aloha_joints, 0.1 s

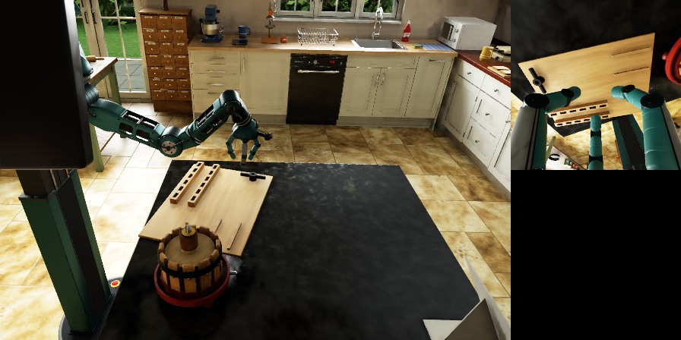R joints 1 60 75 25 -105 155, 638 31 261, -9 0 -100, -79 -61 7, 54, tips 0 -35 152, 31 18 152, -31 18 152. Torso joints 764. Base. Camera 754 -1160 952, -5 85 -53, 100 7 2
[0.022, 1.043, 1.311, 0.430, -1.841, 2.706, 0.37, 0.000, -0.035, 0.152, 0.031, 0.018, 0.152, -0.031, 0.018, 0.152, 0.764, 0.000, 0.000, 0.000]

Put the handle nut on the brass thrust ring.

[-0.079, 1.069, 1.203, 0.463, -1.760, 2.642, 0.37, 0.000, -0.035, 0.152, 0.032, 0.018, 0.152, -0.030, 0.018, 0.152, 0.764, 0.000, 0.000, 0.000]
